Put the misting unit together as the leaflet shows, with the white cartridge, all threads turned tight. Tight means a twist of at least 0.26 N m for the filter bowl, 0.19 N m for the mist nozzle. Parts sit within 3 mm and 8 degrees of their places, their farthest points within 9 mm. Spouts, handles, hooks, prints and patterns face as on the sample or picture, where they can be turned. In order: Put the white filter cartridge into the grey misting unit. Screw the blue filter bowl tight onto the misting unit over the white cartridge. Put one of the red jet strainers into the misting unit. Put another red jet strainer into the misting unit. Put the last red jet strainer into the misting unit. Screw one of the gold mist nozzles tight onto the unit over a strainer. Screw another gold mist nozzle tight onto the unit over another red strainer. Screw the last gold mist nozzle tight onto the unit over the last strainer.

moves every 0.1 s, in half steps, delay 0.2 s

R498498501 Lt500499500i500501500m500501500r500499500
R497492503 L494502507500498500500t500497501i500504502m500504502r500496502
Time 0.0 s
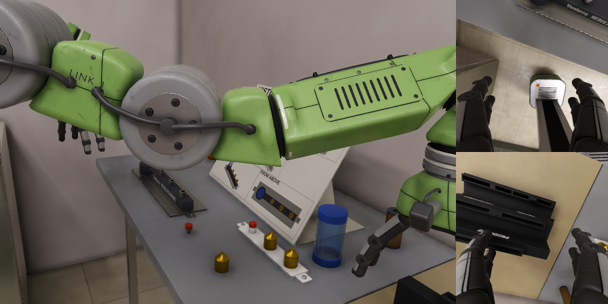C518 R562573345499600500428500569126t518426647i518574647m482574647r482426647e486521344 L405571486500600500572500431126t518574647i518426647m482426647r482574647e355532431

R494482502r500501500 L489500515500496500500t500492503i500512504m500512504r500488504
R493464503t500501500i500499500m500499500 L480498525500492500500t500496500i500504500m500504500r500496500
R491448506500498500500i500499500m500499500 L472500537500488500500t500489503i500516504m500516504r500484504
R484444519500494500500t500503500r500501500 L467502547500484500500t500503498i500495497m500495497r500505497
R474452538500490500500t500511503i500484504m500484504r500517504 L465502553500484500500t500499499i500499498m500499498r500501498
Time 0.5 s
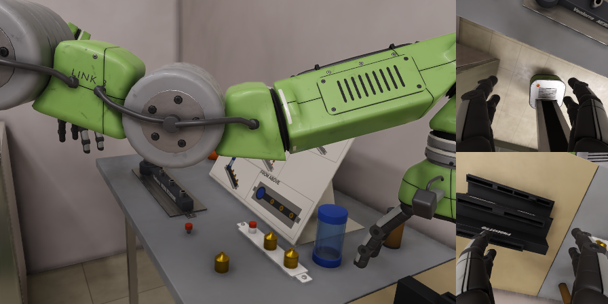C518 R562568346499600499428500569126t518427647i518573647m482573647r482427647e486520344 L403571490500600500575500434118t518568648i518434649m482434649r482566649e355532433

R464468555500488500500t500502500i500498500m500498500r500503500 L466500554502484499500t500498498i500501497m500501497r500499497
R458480568500486500500t500503499i500497499m500497499r500503499 L463502553502484499500t500491501i500512502m500512502r500488502
R453490572501484502500t500503498i500502497m500502497r500499497 L463502553500482500500t500499499i500499499m500499499r500501499
R451494573501484502500t500503499i500498499m500498499r500502499 L465500553500482500500t500496499i500501499m500501499r500499499
R451498573501484502500t500506500i500493500m500493500r500504500 L465500553502484499500t500492499i500504498m500504498r500496498
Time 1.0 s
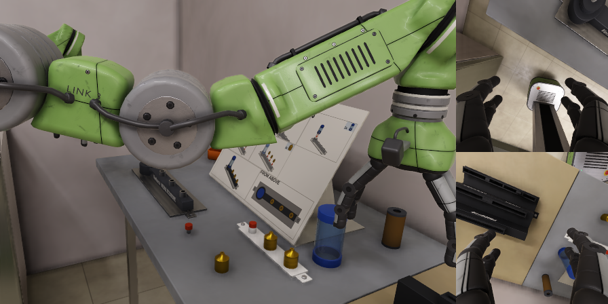C518 R555559359500600499421501561118t518433647i518567648m482567648r482434647e483523350 L394572504500600500584500446104t518561648i518441648m482441648r482559648e355532440

R451498573501484502500i500495500m500495500r500506500 L462502551502484499500
R453498572501486502500t500509500i500491500m500491500r500511500 L462502551502482499500t500491501i500515501m500515501r500485501
R454498574501486502500t500503501i500493501m500493501r500507501 L465500553502482499500t500502500i500501500m500501500r500499500
R454498574500484500500t500513501i500478501m500478501r500521501 L465500553500484500500t500499500i500504500m500504500r500496500
R453498572500484500500t500499500i500498500m500498500r500503500 L465502553500484500500t500494499i500503499m500503499r500497499
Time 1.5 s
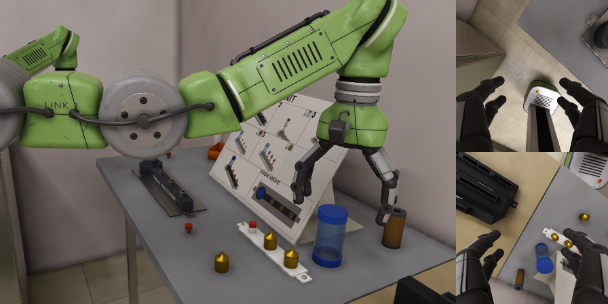C518 R543559378499600499413500549100t518442647i518558647m482558647r482443647e474523359 L385573518500600500592500461087t518552647i518449647m482449647r482551647e354531449

R455498571501486502500t500503499i500496499m500496499r500502499 L465502553503482501500t500490499i500510499m500510499r500490499
R455498571501486502500t500505499i500499499m500499499r500501499 L464500551503482501500t500490500i500510500m500510500r500490500
R457498571501484502500t500510499i500498499m500498499 L464500551502484499500t500492500i500511500m500511500r500489500
R458498568500484500500t500504500i500496500m500496500 L464500551502484499500t500494500i500505500m500505500r500495500
R460498561500486500500t500503500r500502500 L467500552502484499500t500495500i500505500m500505500r500495500
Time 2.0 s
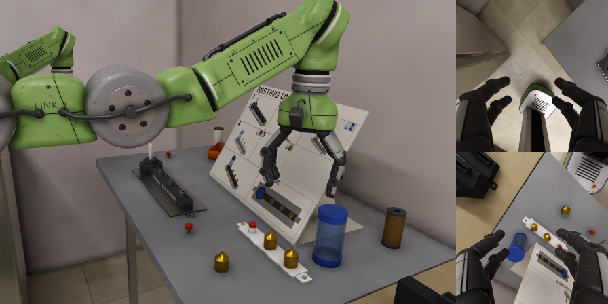C518 R531559398500600499407500537082t518450647i518548647m482548647r482452647e466523368 L376573532500600499597500476070t518543647i518457647m482457647r482543647e353529460

R465498553502486499500t500507500i500487499m500487499r500513499 L466500550500484500500t500496500i500504500m500504500r500496500
R474498538503488501500t500520498i500470495m500470495r500530495 L465500548502482499500t500495499i500508499m500508499r500492499
R484498524501492502500t500499500i500499500m500499500r500501500 L468500545503482501500t500485497i500521495m500521495r500479495
R493498509500496500500t500494500i500510501m500510501r500489501 L473498541503484501500t500499500i500501500m500501500r500499500
Rr500482502 L477498535502484499500i500495501m500495501r500505501
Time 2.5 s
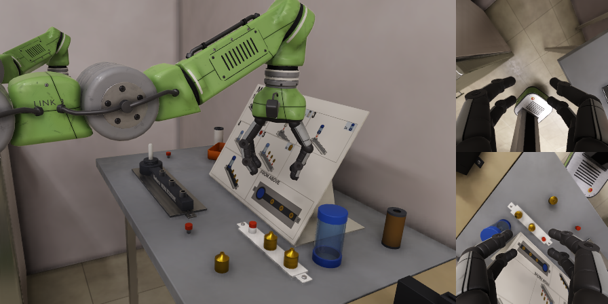C518 R523559412500600499403500525048t518465646i518529645m482529645r482471645e461523374 L367574547500600499600500491052t518535646i518467646m482467646r482533646e351525471

Ri500509500m500509500 L484498524502486499500
L488498513502492499500
L493498505502496499500
Re491458495 Le501472504
hold
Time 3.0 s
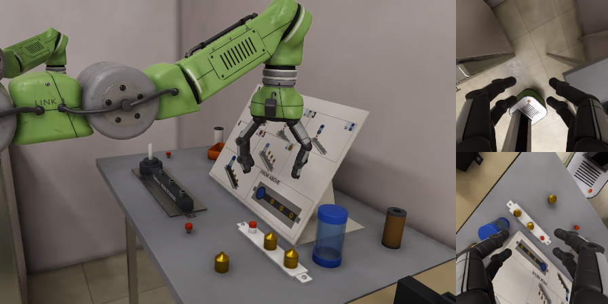C518 R522559413500600499403500524073t518455646i518545647m482545647r482455647e461523375 L362574554500600500600500503053t518535646i518466646m482466646r482534646e349521478

R499498496e495472498 Le503476503
Le503478503
Le501478504
Le501478504
Le501478504
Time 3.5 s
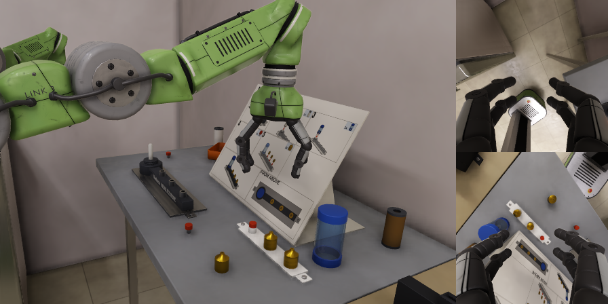C518 R522558413500600499403500524074t518455646i518545647m482545647r482455647e459516374 L362574554500600500600500503054t518535646i518465646m482465646r482535646e348521478

Le501478504
R498498494 L498496494
hold
R498498494
L500496496
Le503478503
Le501478504
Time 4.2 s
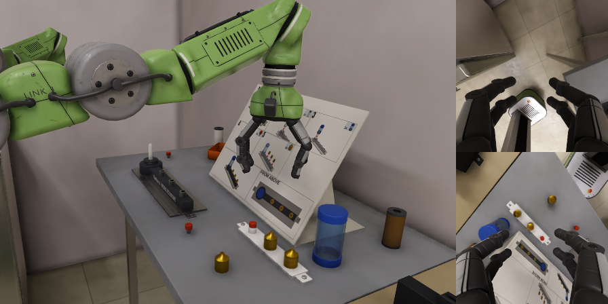C518 R522558413500600499403500524074t518455646i518545647m482545647r482455647e459516374 L362574554500600500600500503054t518535646i518465646m482465646r482535646e348521478

Re503502503 Le503484503
Le501498502
B505503495
B512507487
B520512478
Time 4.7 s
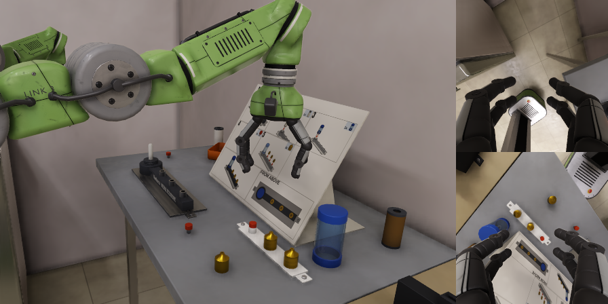C518 R522558413500600499403500524074t518455646i518545647m482545647r482455647e459517374 L362574554500600500600500503054t518535646i518465646m482465646r482535646e348519478

B527516471
B535519463
B541522457
B546525452
B549527448
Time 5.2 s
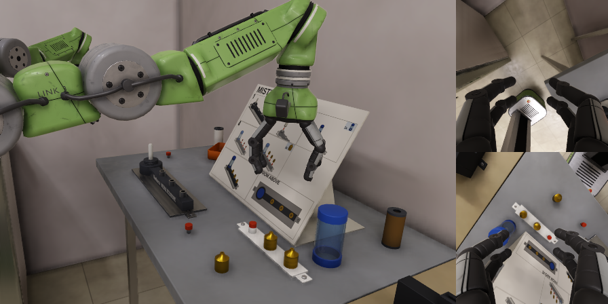C518 R529558411500600499405500532074t518455646i518545647m482545647r482455647e464517378 L382574565500600500600500494054t518535646i518465646m482465646r482535646e362519491

B551527445
B552527445
B552528445
B551527446
B547526450
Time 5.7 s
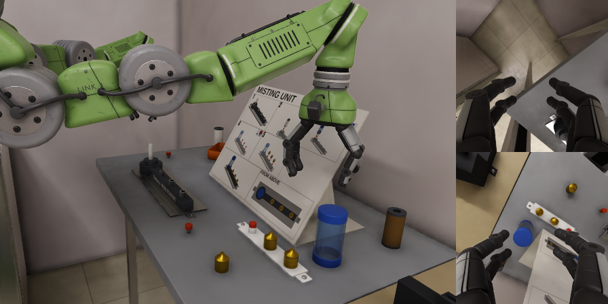C518 R545558406500600499413500550074t518455646i518545647m482545647r482455647e474517386 L430574586500600500597500475054t518535646i518465646m482465646r482535646e396520516

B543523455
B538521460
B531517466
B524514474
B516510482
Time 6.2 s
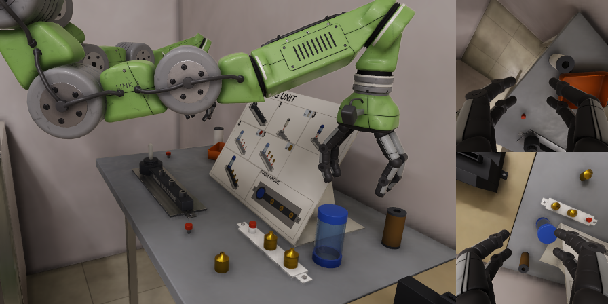C518 R559558399499600499424500564074t518455646i518545647m482545647r482455647e484517391 L478575596500600500591500458054t518535646i518465646m482465646r482535646e432520533

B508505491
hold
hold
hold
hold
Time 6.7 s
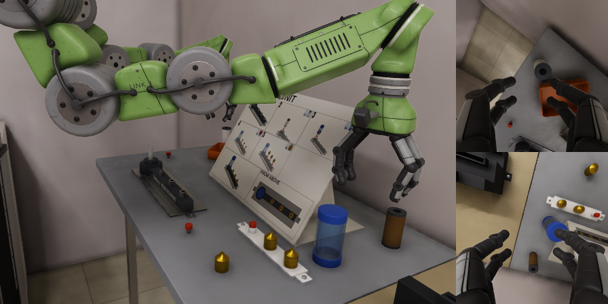C518 R562558395499600499427500569074t518455646i518545647m482545647r482455647e488517392 L493574597500600500588500453054t518535646i518465646m482465646r482535646e443520537

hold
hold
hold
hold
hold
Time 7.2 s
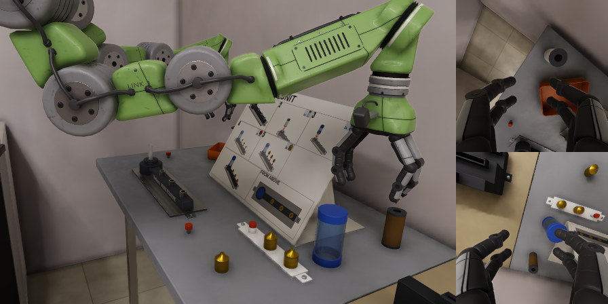C518 R562558395499600499427500569074t518455646i518545647m482545647r482455647e488517392 L493574597500600500588500453054t518535646i518465646m482465646r482535646e443520537

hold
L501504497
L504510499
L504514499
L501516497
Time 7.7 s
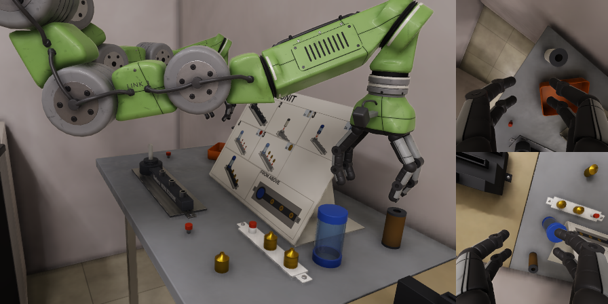C518 R562558395499600499427500569074t518455646i518545647m482545647r482455647e488517392 L493574596500600500588500453054t518535646i518465646m482465646r482535646e443520537

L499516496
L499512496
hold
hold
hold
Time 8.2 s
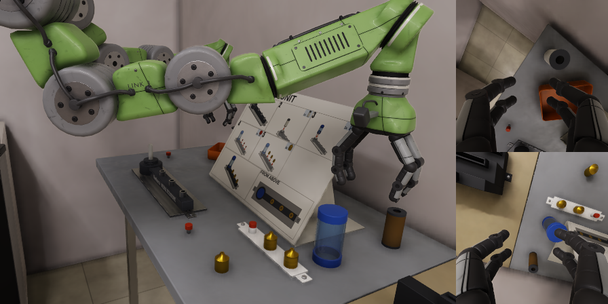C518 R562558395499600499427500569074t518455646i518545647m482545647r482455647e488517392 L494579597500600500588500453054t518535646i518465646m482465646r482535646e444522537

L499492498500488500500
L499482498500472500500
L500466500500452500500
L504456500498432501500
L512454504496418501500
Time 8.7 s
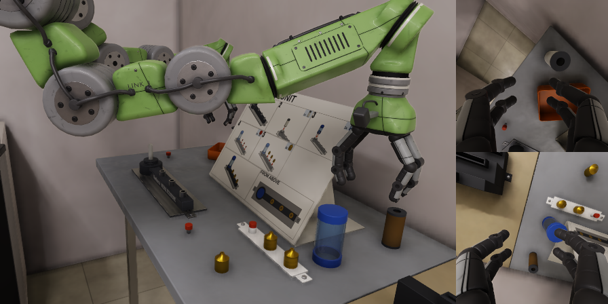C518 R562558395499600499427500569074t518455646i518545647m482545647r482455647e488517392 L494578597500600500592500462054t518535646i518465646m482465646r482535646e444521537

L522458506496412500500
L530476510493410498500
L537494511492408497500
L539512511491406495500
L539524511493406492500
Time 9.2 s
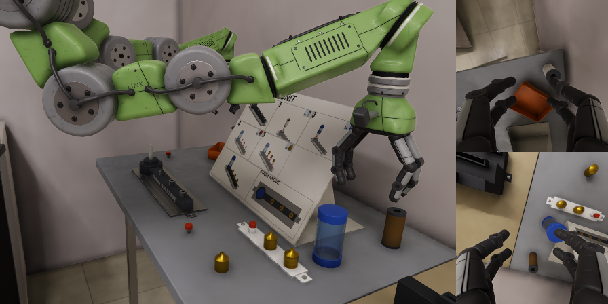C518 R562558395499600499427500569074t518455646i518545647m482545647r482455647e488517392 L499568598501600497594500534054t518535646i518465646m482465646r482535646e448515542

L532530509493408488500
L524532506494410485500
L514530503496412484500
L507526502498420484500
L502520499499440487500
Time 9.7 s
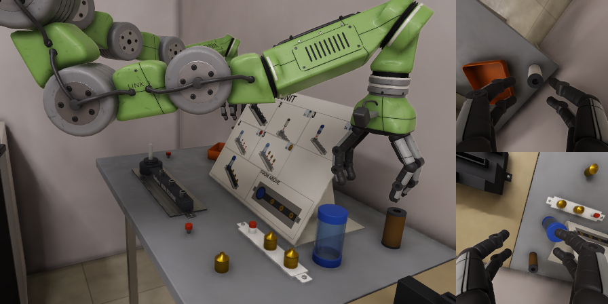C518 R562558395499600499427500569074t518455646i518545647m482545647r482455647e488517392 L509575601513599494537500593054t518535646i518465646m482465646r482535646e451516545

L500512496501462491500
L499502496500482496500
hold
hold
hold
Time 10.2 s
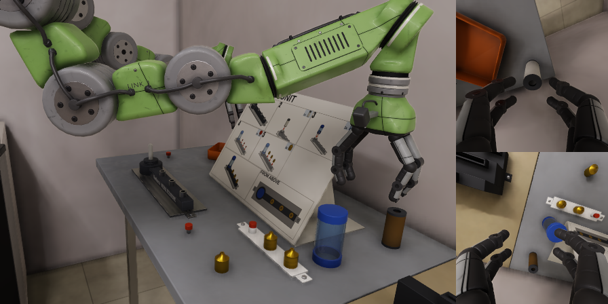C518 R562558395499600499427500569074t518455646i518545647m482545647r482455647e488517392 L511580602524597502490500600054t518535646i518465646m482465646r482535646e447528541

L497506499t500498500i500503500m500503500r500497500
L497516499t500494499i500509499m500509499r500491499
L499526498t500495500i500505500m500505500r500495500
L499530498t500495500i500505500m500505500r500495500
L497530497t500499500
L497526497t500494499i500509498m500509498r500491498
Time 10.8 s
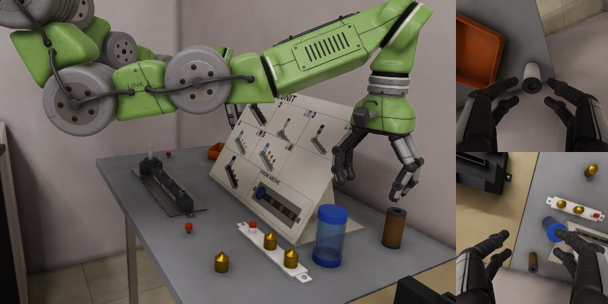C518 R562558395499600499427500569074t518455646i518545647m482545647r482455647e488517392 L511583602524597502490500600044t518531646i518471646m482471646r482529646e447528542

L497520497t500496500i500504500m500504500r500496500
L499512496t500491501i500508501m500508501r500492501
L497504499t500490501i500509501m500509501r500491501
Lt500489500i500511500m500511500r500489500
Lt500497499i500504499m500504499r500496499
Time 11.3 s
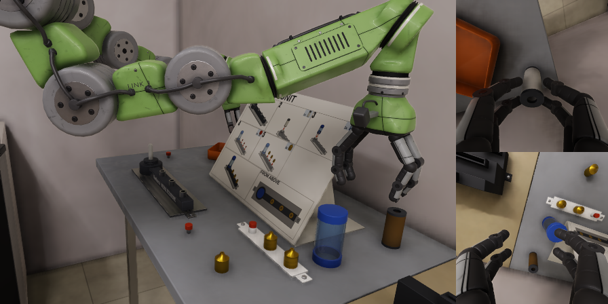C518 R562558395499600499427500569074t518455646i518545647m482545647r482455647e488517392 L511590602523597502490500600031t518524646i518477646m482477646r482523646e446529541

L499496496t500493497i500510496m500510496r500490496
Lt500490495i500515493m500515493r500485493
Lt500489495i500516493m500516493r500483493
Lt500490496
L497494497i500515494
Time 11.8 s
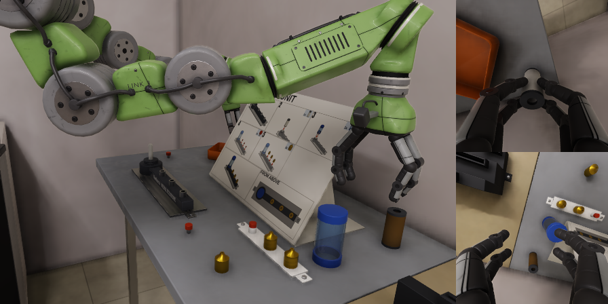C518 R562558395499600499427500569074t518455646i518545647m482545647r482455647e488517392 L511590602524597502490500600013t519515645i518486645m482487645r482514645e446529541

Li500516493m500515494
Lt499490496
Li500517493r500484494
Lm500516494r500484493
L499494498
L499488496
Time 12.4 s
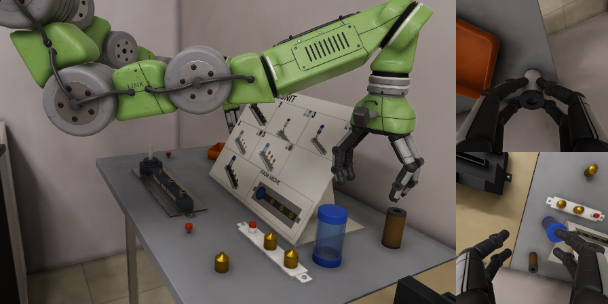C518 R562558395499600499427500569074t518455646i518545647m482545647r482455647e488517392 L511590602524597502490500600011t519514645i518487645m482487645r482513645e446530541

L499482496
L497478497
L497478497
L497482497
L497488499
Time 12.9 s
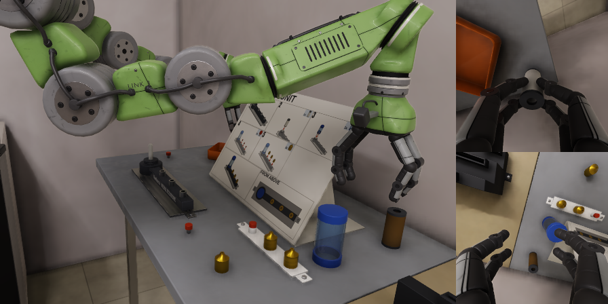C518 R562558395499600499427500569074t518455646i518545647m482545647r482455647e488517392 L511587602524597502490500600011t519514645i518487645m482487645r482513645e446529541

hold
L499496496
hold
hold
B497499504
